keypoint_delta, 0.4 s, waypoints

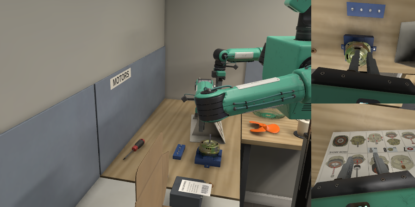R 381 492 1700, 0 100 -1, 1 -1 -100, 50. L 225 570 1297, 0 100 -1, 38 1 92, 18. Base. Camera 1563, 0 32 95, 100 0 0

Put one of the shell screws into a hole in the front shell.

R500500500 L420586567509499494491499504 B500500500
